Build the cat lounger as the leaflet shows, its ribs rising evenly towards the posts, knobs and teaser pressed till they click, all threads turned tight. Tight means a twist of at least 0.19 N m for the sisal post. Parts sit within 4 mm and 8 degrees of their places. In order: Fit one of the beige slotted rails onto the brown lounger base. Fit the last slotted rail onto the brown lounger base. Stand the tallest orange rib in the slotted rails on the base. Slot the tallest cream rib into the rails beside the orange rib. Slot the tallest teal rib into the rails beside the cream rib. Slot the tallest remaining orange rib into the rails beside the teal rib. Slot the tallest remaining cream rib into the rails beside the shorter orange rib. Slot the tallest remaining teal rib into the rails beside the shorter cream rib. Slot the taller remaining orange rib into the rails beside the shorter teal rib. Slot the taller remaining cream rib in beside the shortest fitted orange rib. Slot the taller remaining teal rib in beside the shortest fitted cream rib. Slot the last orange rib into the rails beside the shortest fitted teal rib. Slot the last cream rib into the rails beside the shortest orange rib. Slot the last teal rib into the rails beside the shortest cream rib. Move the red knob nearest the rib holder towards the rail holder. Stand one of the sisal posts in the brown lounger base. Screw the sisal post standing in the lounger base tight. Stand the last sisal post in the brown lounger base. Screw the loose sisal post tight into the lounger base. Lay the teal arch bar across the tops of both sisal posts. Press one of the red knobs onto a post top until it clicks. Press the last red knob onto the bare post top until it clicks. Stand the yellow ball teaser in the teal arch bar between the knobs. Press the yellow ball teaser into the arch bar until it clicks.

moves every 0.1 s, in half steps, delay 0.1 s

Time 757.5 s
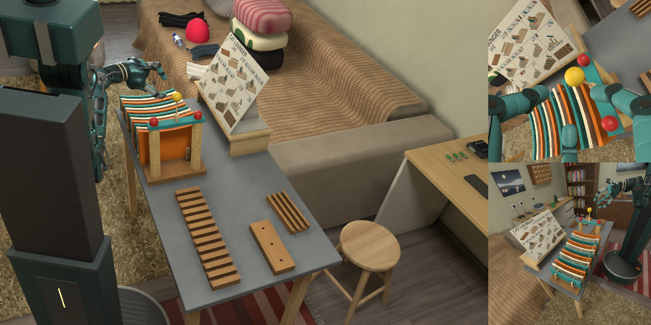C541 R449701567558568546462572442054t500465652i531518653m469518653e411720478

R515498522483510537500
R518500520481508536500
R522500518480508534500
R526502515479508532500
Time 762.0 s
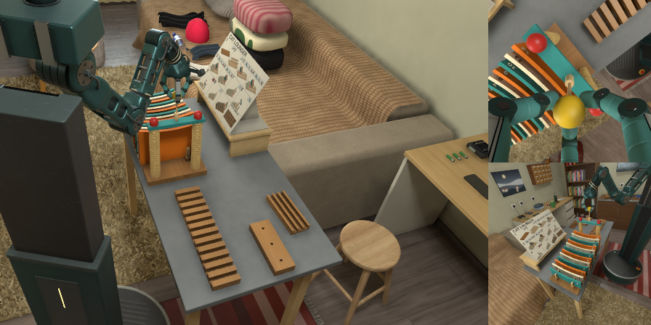C541 R464714574501600500426500432026t500478651i518511652m482510651e431704518

hold
Rt500506498i493495497m507496497
Rt500499500i499500500m501500500
Ri501500500m499500500
Rt500499500i501501500m499501500
Rt500498500i501501500m498501500
Rt500498500i502501500m498501500
Rt500491500i508505500m491505500
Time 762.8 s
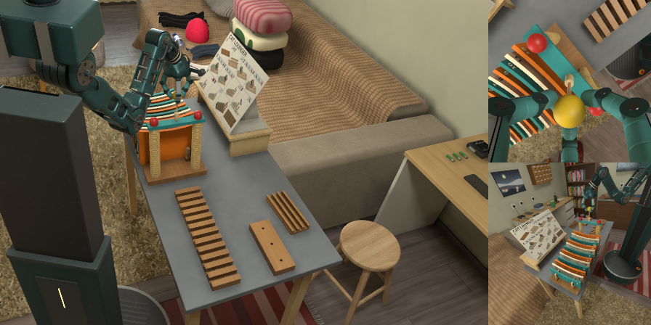C541 R464714574501600500426500432031t500475652i521512652m480511652e431704519

Rt500490500i509505500m490506500
hold
Rt500497500i504502500
hold
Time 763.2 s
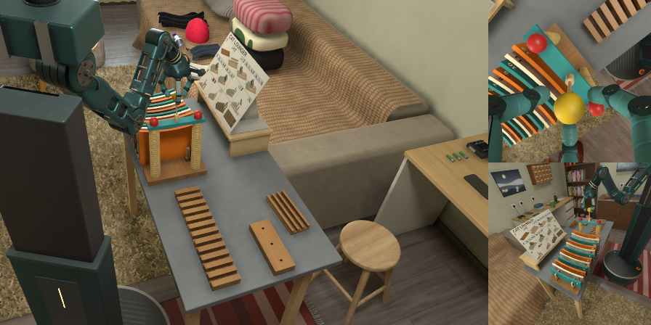C541 R464714574501600500426500432051t500465652i529517652m471517652e431704519

hold
R500494500
R500480500
R500464500
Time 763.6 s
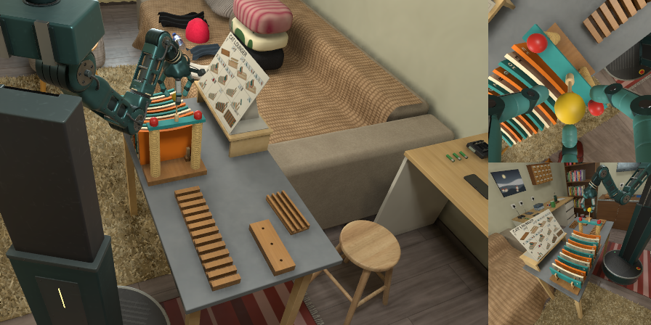C541 R464714574501600500426500432054t500465652i530517652m470518652e432703519

R500452500
R500452500
R498460503502500501500
R495470513505500499500
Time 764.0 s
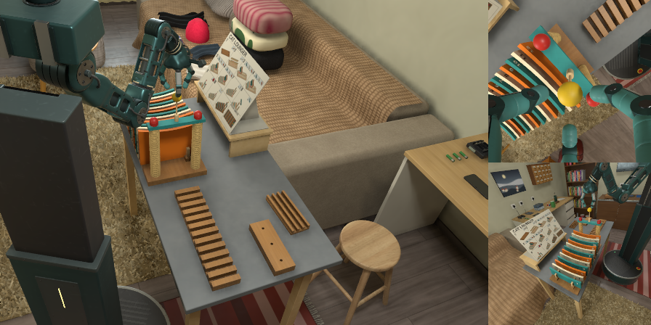C541 R464705574501600500426501432054t500465652i530517652m470518652e434699523

R488478532512498495500
R486484552518498492500
R488488567523496488500
R503494567521498487500
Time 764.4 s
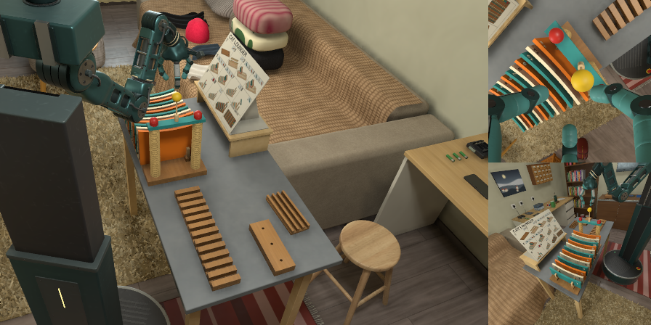C541 R462699581503600508427508432054t500465652i530518652m470518652e433697527

R521500552514498488500
R539504528505500491500
R555502502496502495500
R548502477488504500500
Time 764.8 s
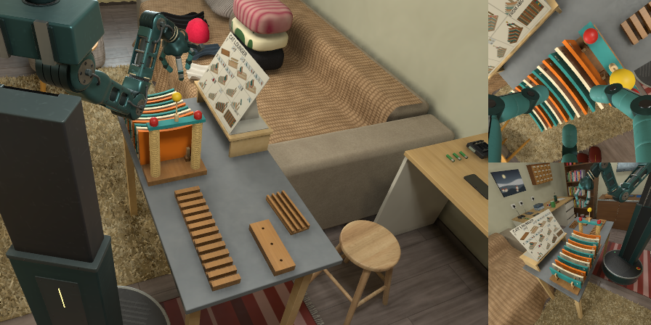C541 R465698592511598518429520432054t500465652i530518652m470518652e432696528

R524504459485504505500
R493514445482502510500
R466522436482502515500
R457528442485502514500
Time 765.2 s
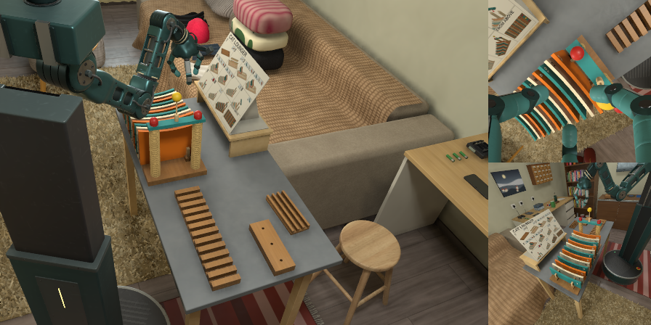C541 R471699584508599508427511432054t500465652i530518652m470518652e436695528

R464526458491500511500
R479520476494500506500
R492512490
hold
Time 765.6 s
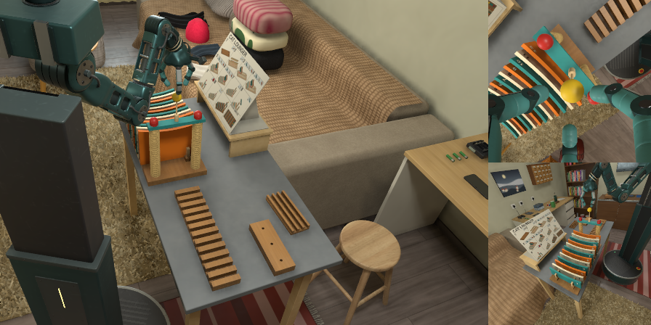C541 R464704575501600501426501432054t500465652i530518652m470518652e434699524

hold
hold
R500514500
R500528500499500502500
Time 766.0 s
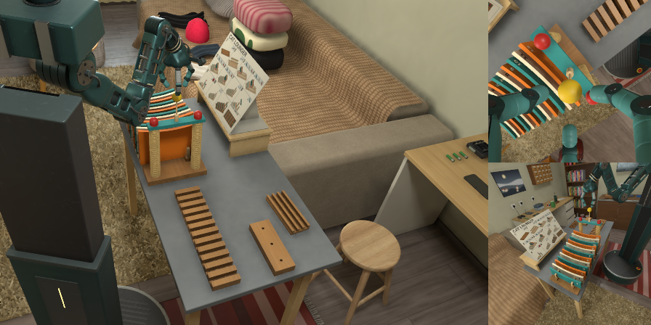C541 R464704574501600500426500433054t500465652i530518652m470518652e434699524

R500540500
R500540500
R500536500
R500530500
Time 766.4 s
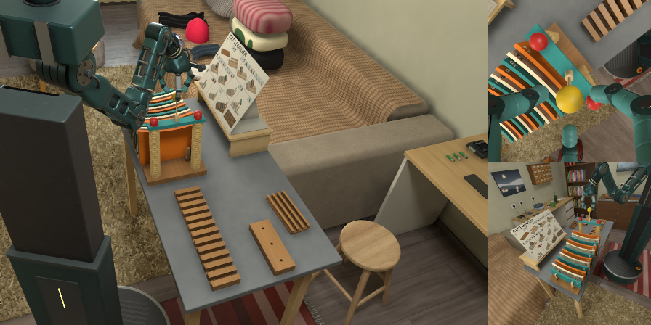C541 R464711574500600499426499433054t500465652i530518652m470518652e432702521

R500518500
hold
hold
Rt500504500i496498500m504498500
hold
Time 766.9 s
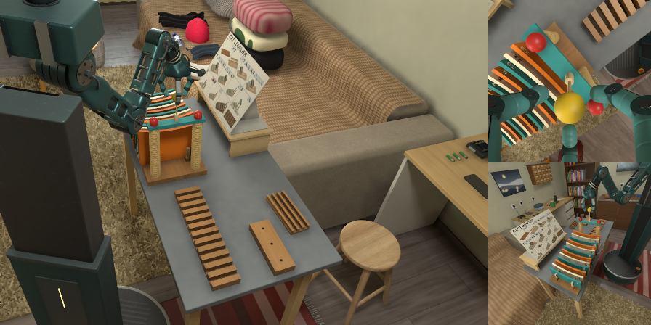C541 R464714574500600499426500433054t500465652i530518652m470518652e432703519

Rt500504500i496498500
Rt500504500i496498500m504498500
Rt500504500i496498500
Rt500504500i496498500m504498500
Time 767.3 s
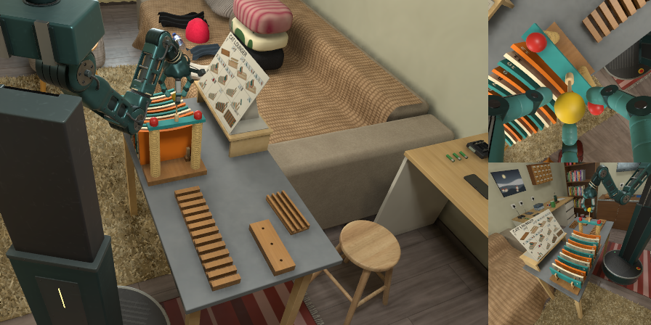C541 R464714574500600499426500433044t500470652i526515652m474515652e432703519

Rt500504500i496498500m504498500
Rt500504500i496498500m504498500
Rt500504500i496498500m504498500
Rt500499500i499500500m500500501
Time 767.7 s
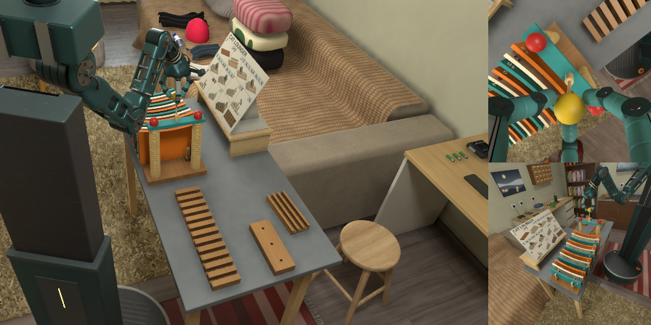C541 R464714574500600499426500433034t500475652i522513652m478513652e432703519

Rt500504498i494496497m506497497
Rt500509496i488493494m512493494
Rt500513495i484491492m516491492
hold
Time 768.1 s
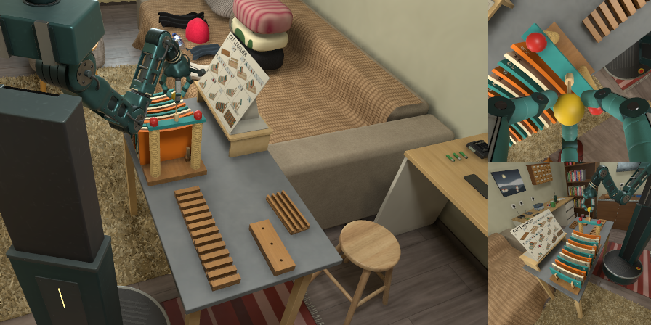C541 R464714574500600499426500433030t500476651i519511652m480512651e432703519

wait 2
Rt500506498i493496497m507496497
Rt500499500i499500500m501500500
Ri501500500m499500500
Rt500499500i501501500m499501500
Rt500498500i502501500m498501500
Rt500498500m498501500
hold
Rt500499500i503501500m498501500
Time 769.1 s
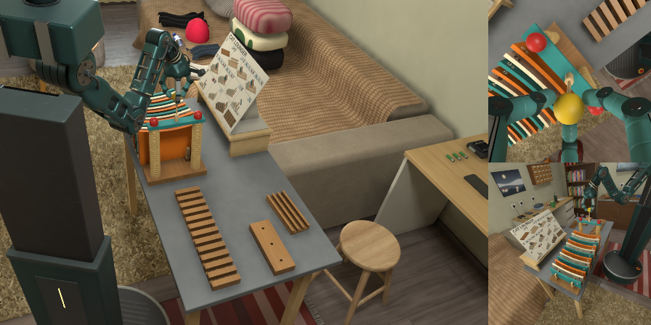C541 R464714574500600499426500433036t500473652i522513652m477513652e432703519

Rt500499500m498501500
Rt500498500i503502500
hold
R500498500
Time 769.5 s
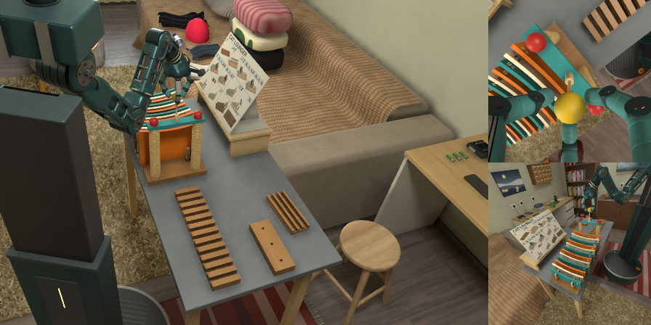C541 R464714574500600499426500433041t500471652i525514652m475514652e432703519

R500496500t500504500i496498500m503498500
Ri496498500
Rm503498500
Rt500504500i496498500m504498500
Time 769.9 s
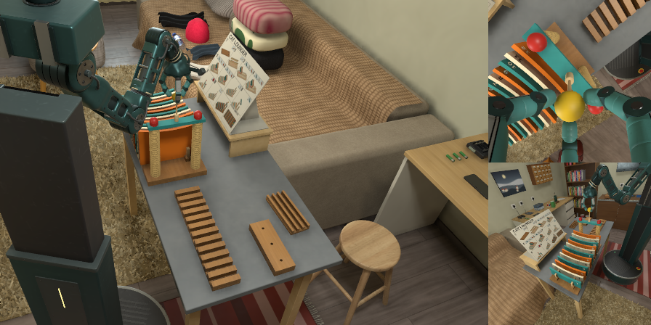C541 R464714574500600499426500433035t500474652i523513652m477513652e432703519

hold
Rt500499500i501500500m501500500
Rt500508497i489493495m511494495
Rt500518492i477487487m522487487
Rt500521490i473485484m526485484
Rt500518492i478487487m521488488
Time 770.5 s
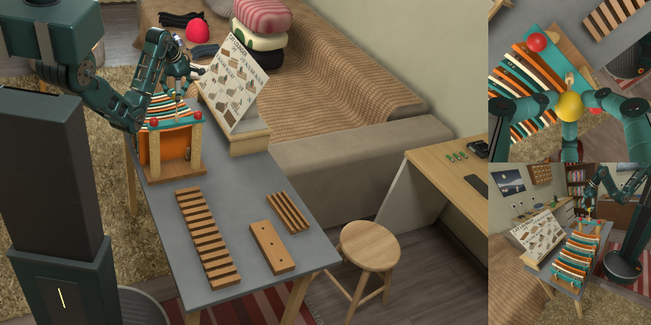C541 R464714574500600500426500433028t500477652i520511652m481511651e432703519

R500506500t500516492i480488489m518489490
R500510500
R500516500t500519491i478487487m521488488
R500522500t500521489i475485484m524486485
R500526500t500524488i472483482m526484483
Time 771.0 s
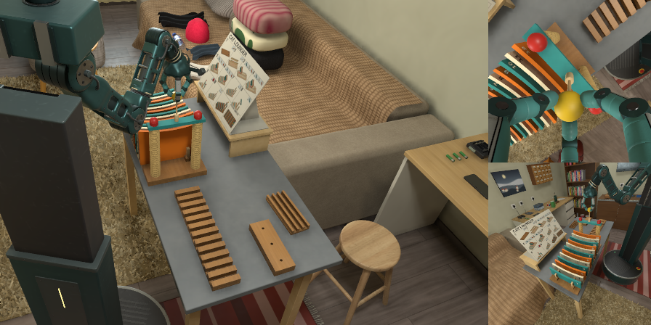C541 R464714574500600500426500433027t500477651i519511651m482511651e432703519

R499530502499500502500i473483482
R501530503t500523488m527484482
hold
R499530502
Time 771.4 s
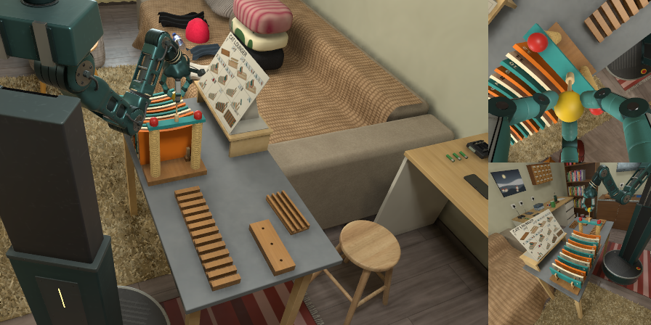C541 R464714574501600501426501433027t500477651i519511651m482510650e432704518

hold
hold
R501520503
R499510502
R501502503
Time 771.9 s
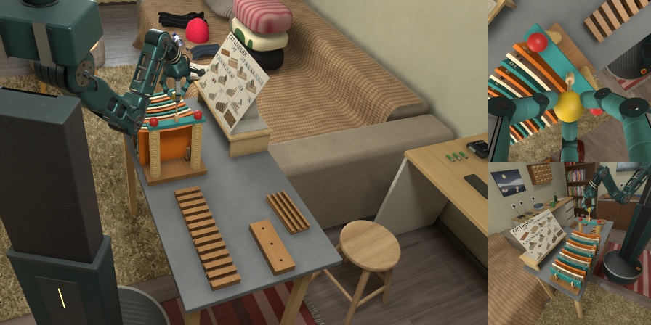C541 R464714574500600501426501433027t500477651i519511651m482510650e432704519

R499494502
R500492500
Rt500520490i475485484m524486485
Rt500522489i473485482m526485483
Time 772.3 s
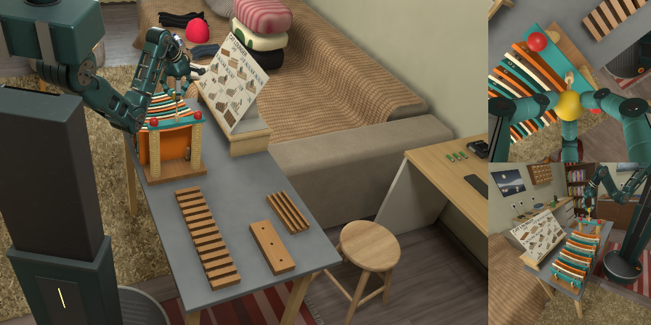C541 R464713575500600500426500433024t500478651i518510651m483510650e432703519

hold
R502504501
R500508500
R500516500
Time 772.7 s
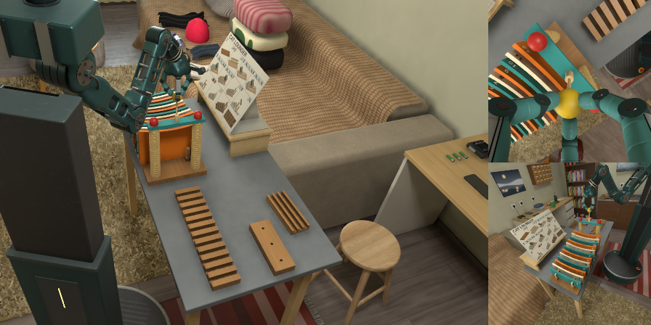C541 R464713574500600500426500432023t500479651i517510650m484510650e432703520

R500522500
R500530500
R501536503
R501540503
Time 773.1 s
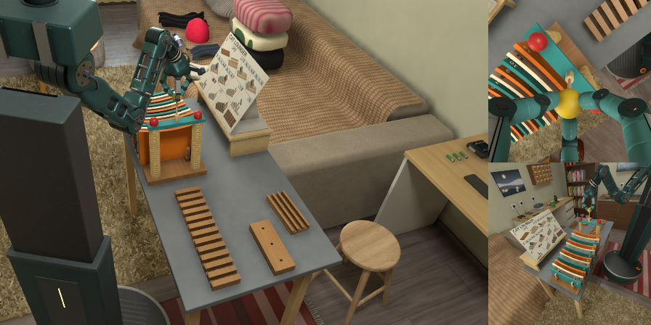C541 R464713574500600502426501432023t500478651i517510650m484510650e432703519

R501542503
hold
hold
R501534503
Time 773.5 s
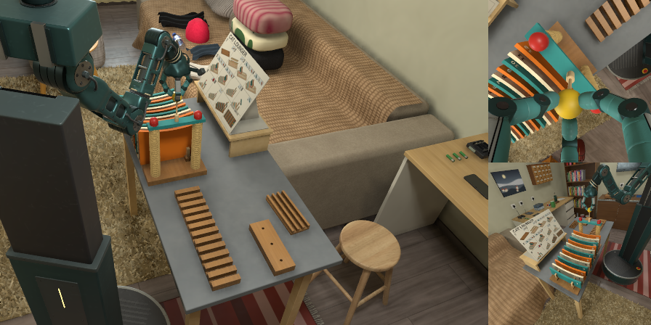C541 R464713574500600503426502432024t500478651i517510650m483510649e432703519

R501524503
R501516503
R501506503
R499498502
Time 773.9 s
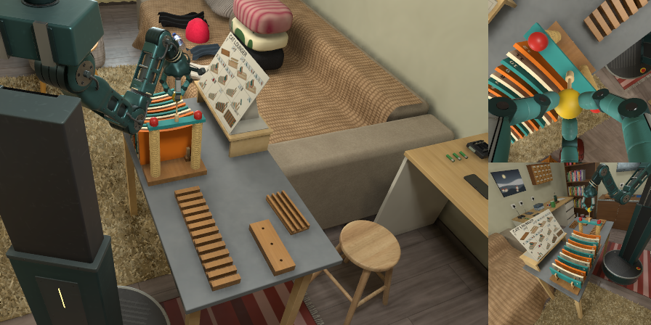C541 R464713574500600501426500433023t500479651i517510650m483510650e432703519

R500492500
R500492500
hold
hold
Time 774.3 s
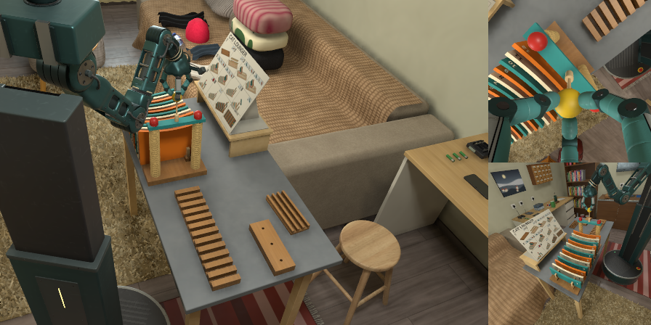C541 R464712575499600500426499433023t500479651i517510651m484509650e432703520

Rt500510496i487492493m513493493
Rt500495502i503501501m498501501
Rt500493502i504503501m496502501
Rt500492502i505503501m495503501
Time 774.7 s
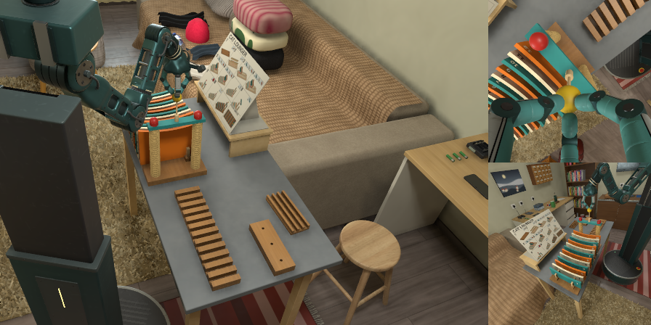C541 R463710574500600500426500433016t500483649i514508649m487508649e432702520

Rt500494501i505503501m495503501
Rt500496500i505503501m496502500
Rt500492501i511506502m491505501
Rm491505501
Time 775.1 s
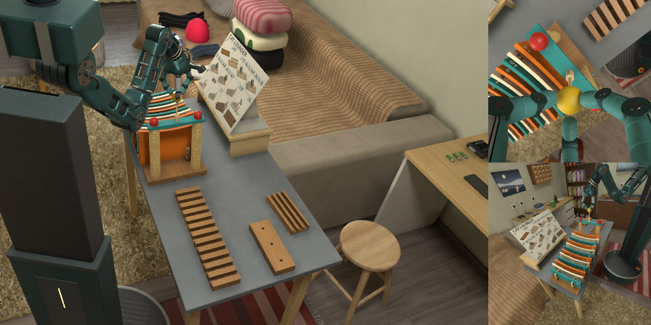C541 R464711575500600500426500433030t500475651i520512650m481511650e432702520

Rt500494502m493504502
Rt500497501i503502501m496502501
R500494500
R500478500t500499500
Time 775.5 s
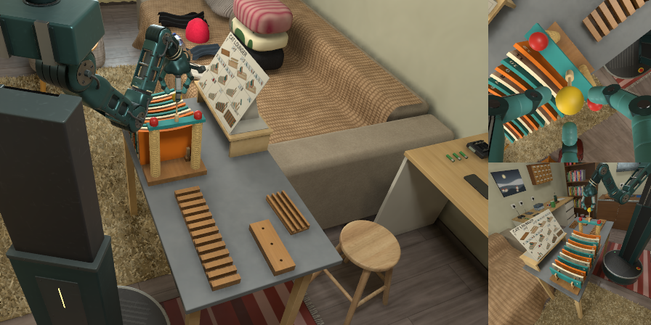C541 R464711574500600500426500433048t500468652i528516652m473516652e432702520

R502468501m499501500
R503466499
R511472493503502499500
R527478486506506497500
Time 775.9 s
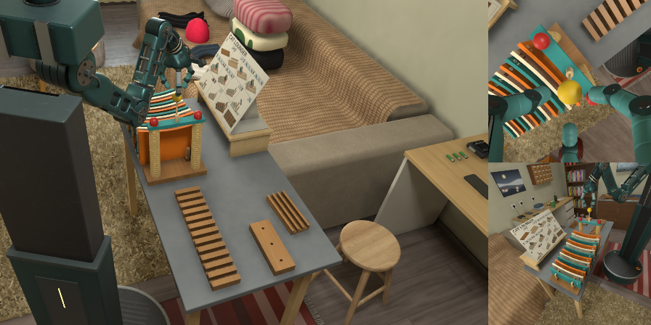C541 R464705574500600500426500433049t500467652i529517652m471516652e434699523

R549482476510512494500
R570482464514518492500
R582484451514522492500
R586488441512528491500
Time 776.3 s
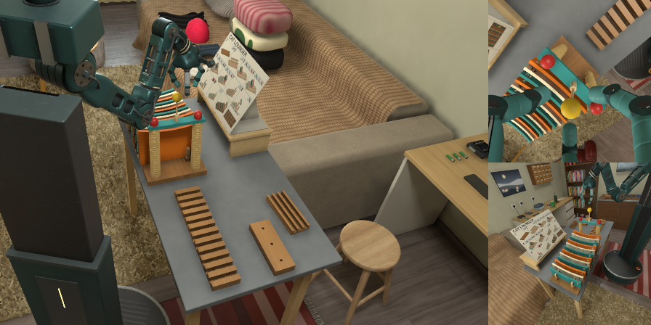C541 R475700569504600508420508440050t500467652i529517652m471517652e438699521

R582496432511530490500
R575506423511532490500
R567508421508530491500
R562506425505524491500
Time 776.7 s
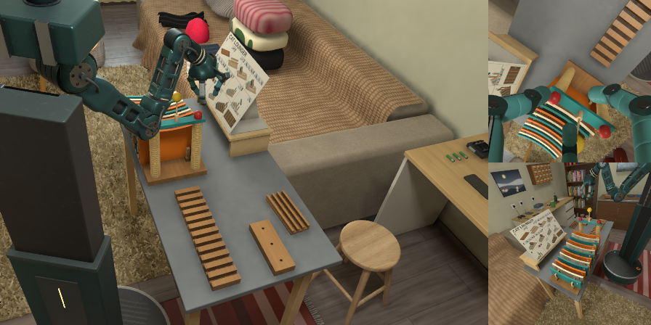C541 R492699555513598515410518460050t500467652i529517652m471517652e445702513

R552502440505516491500
R538502460504512493500
R522502478
R510502492501504498500
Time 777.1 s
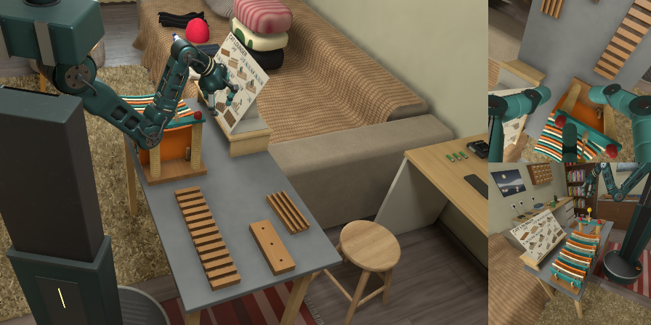C541 R502699543520597516407524471050t500467652i529517652m471517652e448705505

hold
hold
hold
hold
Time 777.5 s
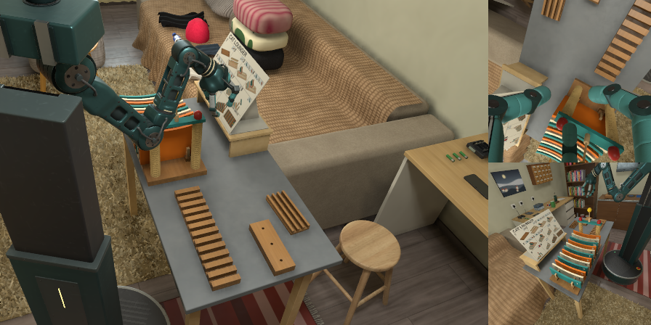C541 R502699543520597516407524472050t500467652i529517652m471517652e448705505

hold
hold
hold
hold
